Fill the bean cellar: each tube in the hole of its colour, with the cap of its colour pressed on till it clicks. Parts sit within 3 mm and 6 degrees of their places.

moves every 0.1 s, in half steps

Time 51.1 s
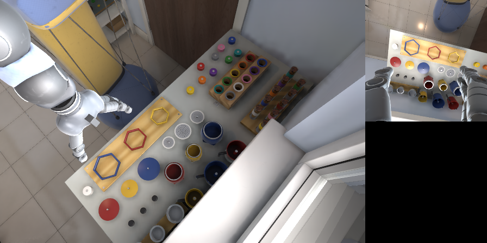C569 R433642299501600500557499582152t500408677i515590678m485590678e344493281

R499496503t500501500i500499500m500499500
R491492493499504498500t500509500i500491500m500491500
R478486478498508497500t500512500i500488500m500488500
R456478458500516496500t500511499i500489499m500489499
R436470440499526494500t500508499i500490499m500490499
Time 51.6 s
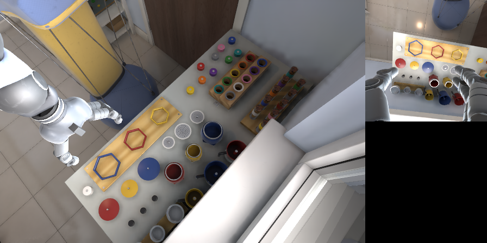C569 R426639292503600500564498577132t500422677i515576678m485576678e334494280

R426470435499530491500t500506500i500489500m500489500
R423476441501530490500t500506500i500488500m500488500
R428484454502528492500t500506500i500488500m500488500
R443494471504524491500t500507500i500488500m500488500
R454502481505520492500t500508500i500488500m500488500
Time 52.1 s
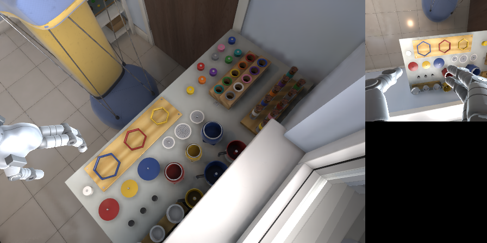C569 R408635278514599501581488558104t500432677i515558678m485558678e297508280

R454504486506520494500t500509500i500488500m500488500
R461504489506518494500t500509500i500488500m500488500
R472508496504512495500t500509500i500488500m500488500e441570498
R483510503504510495500t500510500i500488500m500488500e456566496
R486508504504508495500t500510500i500488500m500488500e458572497
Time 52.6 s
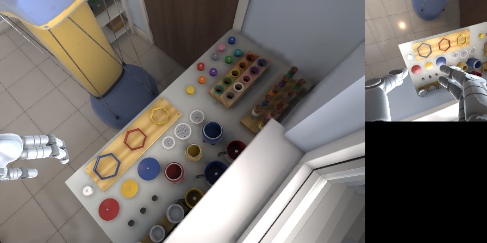C569 R400638276520598505587480545071t500446677i515540678m485540678e278527280

R487508505504508495500t500511500i500488500m500488500e463582497
R487510505505508497500t500512500i500494500m500494500e464572498
R487510505505508497500t500512500i500495500m500495500e470548504
R491514512508508493500t500512500i500496500m500496500e470524513
R497526523513510490500i500499500m500499500e468510517
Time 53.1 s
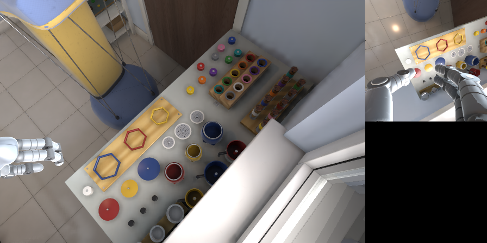C569 R397642278527596510589472537043t500464677i515529678m485529678e268542281

R501534529516512488500t500510498i500491498m500491498
R513540541518510487500t500504500i500499500m500499500
R532546558522508487500t500509498i500493499m500493499
R553546573524504486500t500520494i500486496m500486496
R570540582524500486500t500499501i500503501m500503501
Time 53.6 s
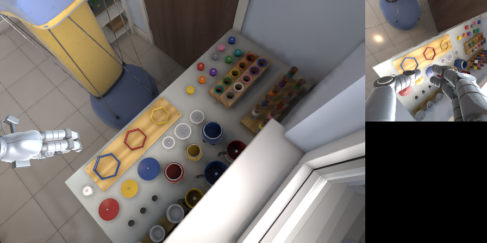C569 R406654292539588526586455523014t500482673i515518675m485518675e266552281

R572530581521496488500
R565518573515492491500
R559510567512492493500
R558506566509492495500t500499500i500501500m500501500
R558502566507490496500
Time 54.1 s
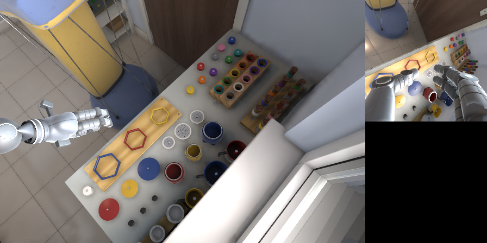C569 R423659312543581540581446522035t500471677i515528678m485528678e277591275

R559500567507488496500
R560498573508486498500
R563494581506484499500
R566490586503482498500
R567486593500478500500
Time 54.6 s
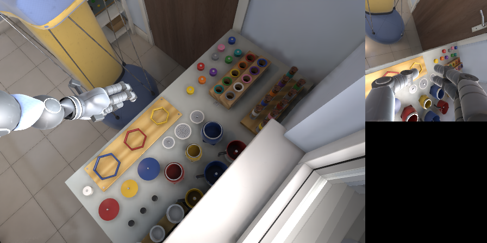C569 R441658333538578550576443531035t500471677i515528678m485528678e304620272

R557484587497478502500
R544484574495480503500e612518489
R533486562493482504500e592484482
R528486555493484504500e584466480
R524486548490484503500e575452478
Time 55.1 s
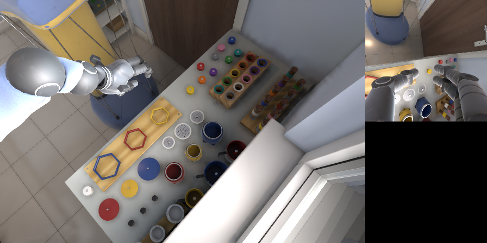C569 R452655352526582551570448548035t500471677i515528678m485528678e336623268

R519488543489484504500e571442478
R516488539489486504500e569436482
R514488531487486505500e565434484
R508488521485486507500e561426485
R504490514483488506500e558422488
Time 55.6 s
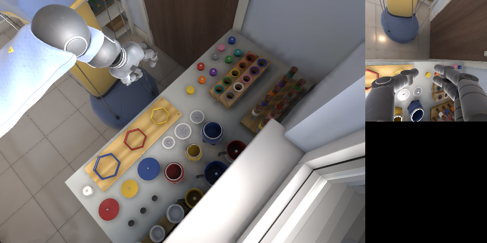C569 R456653359515589543565458563035t500471677i515528678m485528678e357605263

R503490512483490506500e552418490
R503488505481490507500e551410492
R501486495478492506500e549406496
R498486489478494506500e541404499
R496488486478494506500e536404502
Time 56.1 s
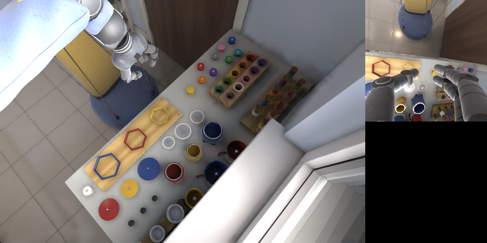C569 R456651358507596526562475575035t500471677i515528678m485528678e372580262

R497484479476494507500e535398504
R494478471476496507500e529394510
R493474465475496505500e525394515
R495476464475498505500e520398514
R492482467478500506500e517414517
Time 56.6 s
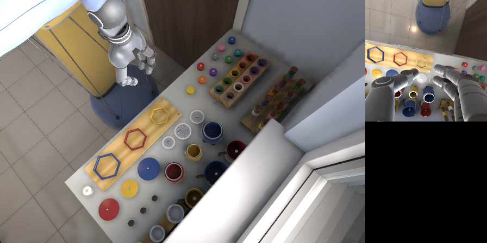C569 R454646348501600505560496580035t500471677i515528678m485528678e381552265

R496482477486500504500e507444512
R498490492494500501500
hold
hold
hold
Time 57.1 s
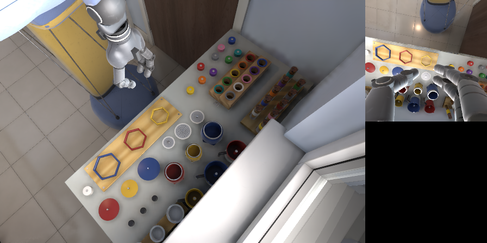C569 R453645345500600500560500580035t500471677i515528678m485528678e383544267

hold
R500496507
R500496507
R500496507
hold
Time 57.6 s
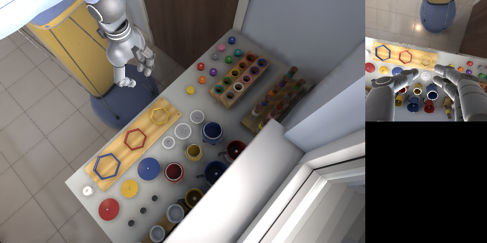C569 R454644346500600500560500580035t500471677i515528678m485528678e384544267

hold
hold
B503506498
B508517494
B513528490
B518538487
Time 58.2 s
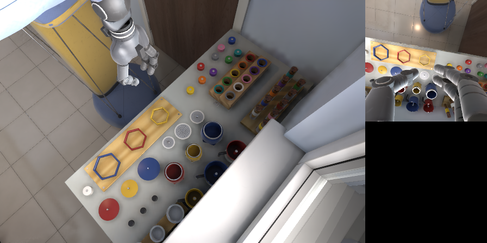C569 R458644348500600500562500579035t500471677i515528678m485528678e388544271

B522547485
B525552483
B526554482
B525554482
B523550483
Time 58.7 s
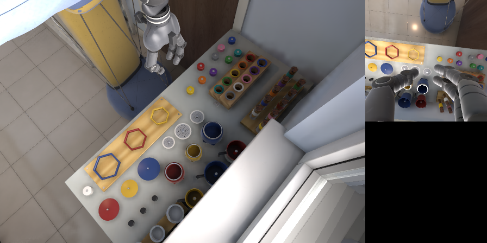C569 R478644357500600500567500575035t500471677i515528678m485528678e402544285

B520542486
B516533489
B510522493
B504510497
hold
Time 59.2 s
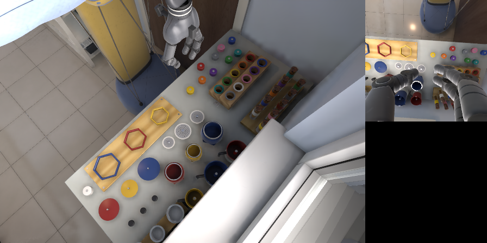C569 R489644362500600500569500572035t500471677i515528678m485528678e409544292

hold
hold
hold
R522504513501500502500e515490505
R537510520e531468512
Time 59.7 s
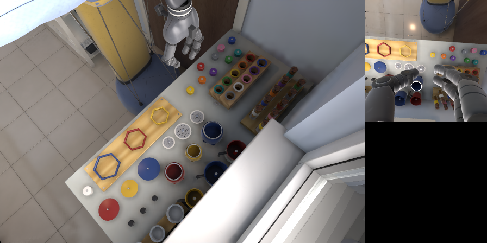C569 R490645362500600501569500572035t500471677i515528678m485528678e412543293

R554518524504500502500e553448526
R568524527e569432538
R582530528503498501500e584434547
R593534526e587472541
R596536520e585512533
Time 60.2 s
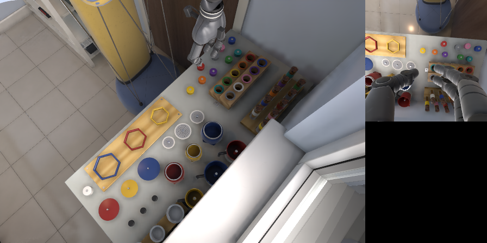C569 R510653369497600503569500573035t500471677i515528678m485528678e434528304

R594538513e576528526
R587534506498502497500
R578528502495500496500
R560518499494500494500
R541512499
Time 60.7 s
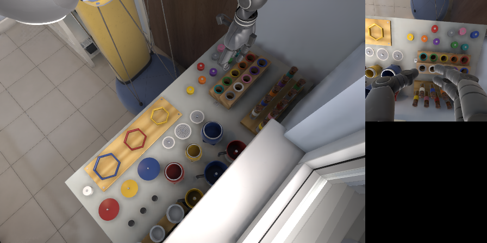C569 R533662370498600501569501573035t500471677i515528678m485528678e453533311

R521504499498500497500
hold
hold
R500498504
R505498504
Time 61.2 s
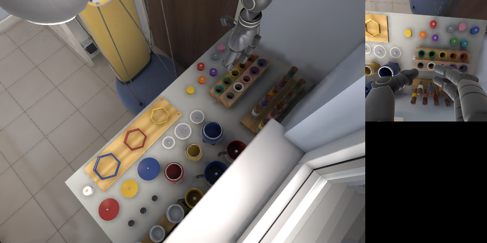C569 R536663369500600500569500573035t500471677i515528678m485528678e455534312

R519498508499506498500
R537498511499512498500e525504515
R565498515499520498500e544508527
R587498518499526498500e559516537
R596502520500530500500e569524545
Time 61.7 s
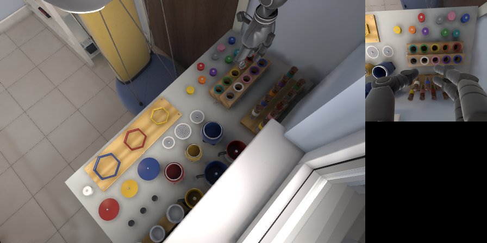C569 R550663372500600500578500562035t500471677i515528678m485528678e465536318

R598504520500530500500e568526548
R597508519499530498500e568530550
R596512520499530498500e567534553
R594516521498530497500e566538556
R596520520498530497500e567542560
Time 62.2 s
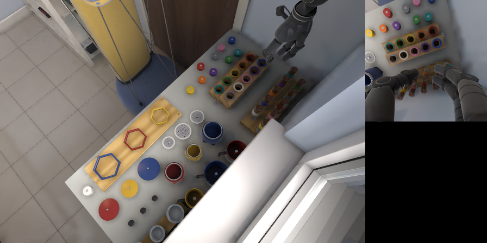C569 R577666376500600500593500537035t500471677i515528678m485528678e484543333

R593530519499528498500e567550565
R590538518499528498500e564552569
R579550515498526497500
R567556514498520497500
R543554509498512497500
